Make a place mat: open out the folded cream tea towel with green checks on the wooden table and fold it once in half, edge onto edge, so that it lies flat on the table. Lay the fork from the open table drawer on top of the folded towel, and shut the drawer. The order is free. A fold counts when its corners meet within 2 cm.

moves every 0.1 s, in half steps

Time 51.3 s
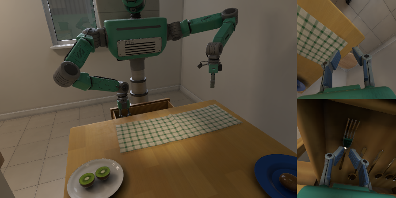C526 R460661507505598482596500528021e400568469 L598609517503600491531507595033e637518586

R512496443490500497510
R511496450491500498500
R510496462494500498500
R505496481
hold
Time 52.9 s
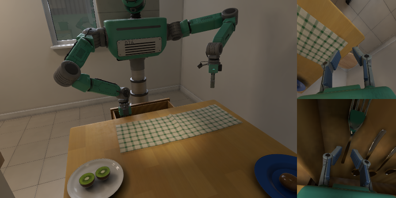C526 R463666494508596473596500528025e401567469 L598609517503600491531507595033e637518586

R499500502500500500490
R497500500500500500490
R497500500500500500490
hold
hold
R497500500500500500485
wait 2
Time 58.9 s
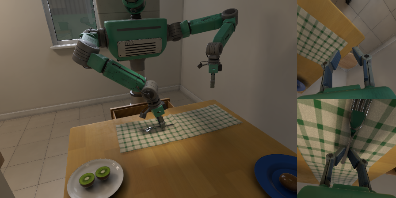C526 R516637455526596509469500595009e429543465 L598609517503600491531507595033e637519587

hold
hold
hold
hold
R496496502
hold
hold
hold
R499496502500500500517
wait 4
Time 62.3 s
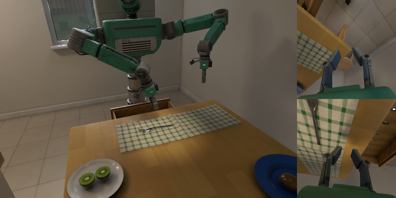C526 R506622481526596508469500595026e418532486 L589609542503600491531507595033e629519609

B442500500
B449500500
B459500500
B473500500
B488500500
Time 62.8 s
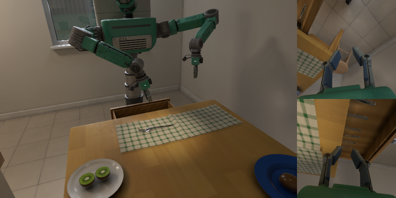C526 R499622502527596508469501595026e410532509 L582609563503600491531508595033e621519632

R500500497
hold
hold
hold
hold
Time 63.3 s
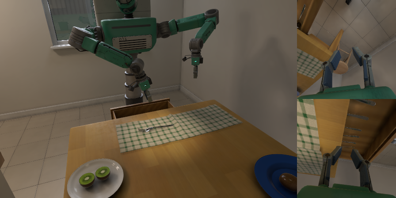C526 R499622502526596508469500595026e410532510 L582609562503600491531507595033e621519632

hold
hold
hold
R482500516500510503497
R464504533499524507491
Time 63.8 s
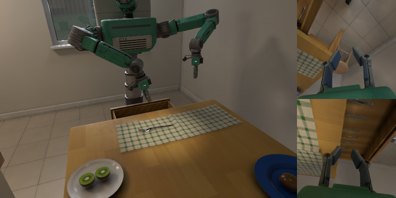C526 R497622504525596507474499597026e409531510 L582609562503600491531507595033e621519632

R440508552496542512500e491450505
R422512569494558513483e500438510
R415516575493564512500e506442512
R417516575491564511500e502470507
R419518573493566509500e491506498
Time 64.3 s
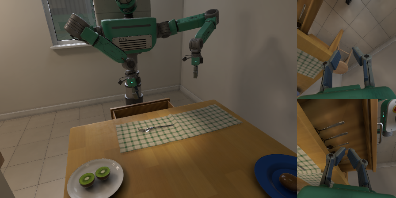C526 R478627522514598490525506597008e408517512 L582609563503600491531507595033e621519632

R417522575488570506500e485532490
R418526578486574502492e493548489
R430528575483574496500e510560490
R444530568481572492500e523576493
R461536556480568487500e527594496 Le498498493
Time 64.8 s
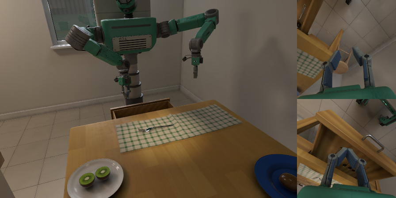C526 R459634540504595470579516560000e407530510 L582609562503600491531507595033e621519632

R475544544479564481500
R483554538479558475500
R488558534477552471500
R490558525477542474500
R492554517479530481500
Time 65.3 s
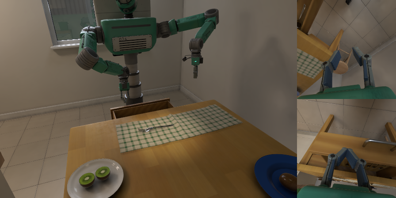C526 R456649549505586450599503516000e414560513 L582609562503600491531507595033e621519632

R498546506482516488500
R500540497485506493500
R503532487488500498500
R505524481490500500500
R506516477490500500500
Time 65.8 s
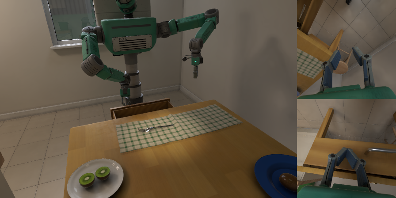C526 R457659546506579439599500510000e418571517 L582609562503600491531507595033e621519632

R507508472491500498500
R509502466491500498500
R511500457490500497500
R517500440487500497500
R525500417484500498500e498484493
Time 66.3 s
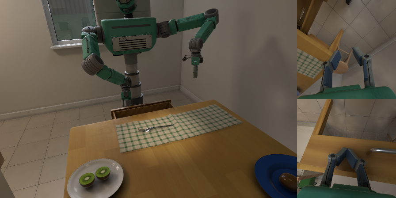C526 R460660536508573432599500511000e419570517 L582609563503600491531507595033e621519632

R530502404483500499500e498484493
R533502391480500499500
R538502379478500498500
R540502376480500497500
R538500379480500497500
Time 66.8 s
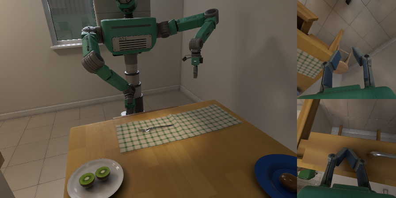C526 R469661509509560421599500511000e420566516 L582609563503600491531507595033e621519632

R536498388481500498500
R532498402484500498500
R525498420488500498500
R519498438491500498500e528492507
R515498453e526492506
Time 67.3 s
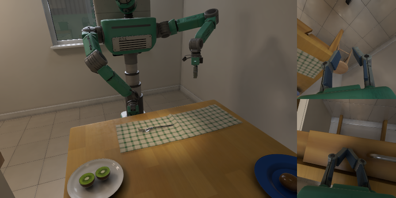C526 R476662489509551415599500511000e425565517 L582609563503600491531507595033e621519632

R511498463496500499500e519496505
R507498472e506500502
R505498481
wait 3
R503498490
R503498487
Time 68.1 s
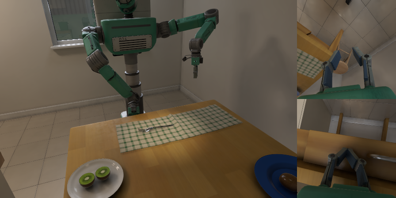C526 R477662486509550414599500511000e426564517 L582609563503600491531507595033e621519632

hold
R503498487
R504498485
R504498485
R504498485
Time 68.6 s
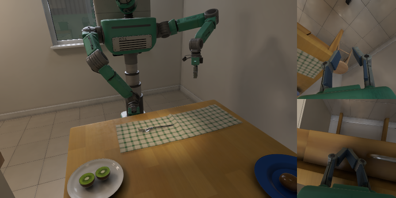C526 R477662485509550414599500511000e427564517 L582609563503600491531507595033e621519632

hold
R503498487
R504498485
hold
R504498485
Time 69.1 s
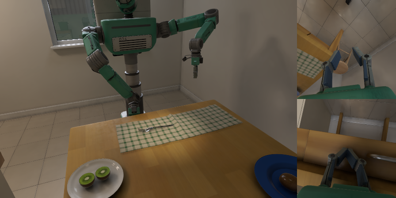C526 R477662484509550414599500511000e427564517 L582609563503600491531507595033e621519632

hold
R504498488
R504498488
R504498485
R504498485
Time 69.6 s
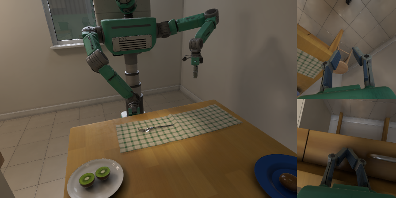C526 R478662483509550414599500511000e427564517 L582609563503600491531507595033e621519632

R504498485
R505498484
hold
R507498482
R506498479
R498498499
hold
R500498500
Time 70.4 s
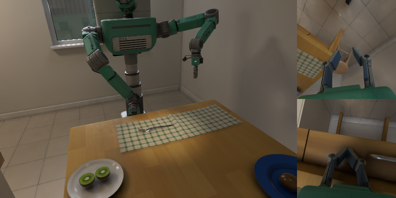C526 R478662483509550414599500511000e427564517 L582610562503600491531507595033e621519632

hold
hold
hold
R497494510
R491492524502498501500
R486488540504498501500
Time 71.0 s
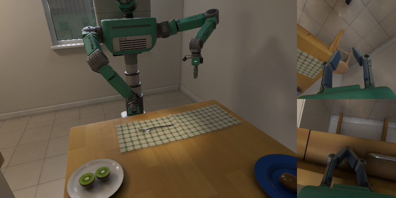C526 R477661485510551414599500511000e427563517 L582609562503600491531507595033e621519632

R483484548506500502510
R482478552509500502500
R480472553512500502530
R480462553514500501500
R480460553514500501520
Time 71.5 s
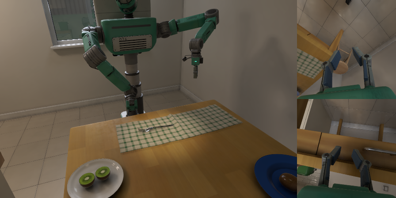C526 R473655499509558419599500512030e424556515 L582609562503600491531507595033e621519632

R484464543512502502500
R488474531509502502500
R495486516
R496494505503500500500
hold
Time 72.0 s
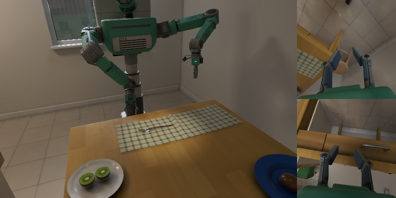C526 R470650506508564424599500511041e422551513 L582609562503600491531507595033e621519632

hold
hold
hold
hold
hold
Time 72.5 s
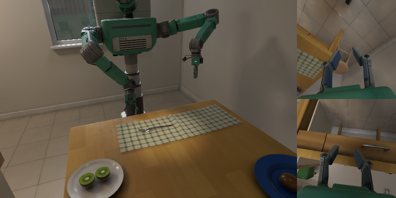C526 R470650506508564424599500511041e422551513 L582609562503600491531507595033e621519632

hold
hold
hold
hold
hold
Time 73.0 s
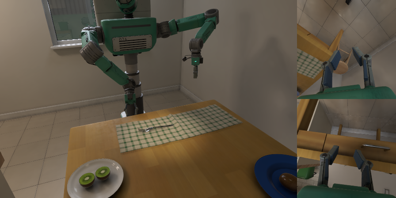C526 R470650506508564424599500511041e422551513 L582609562503600491531507595033e621519632

done
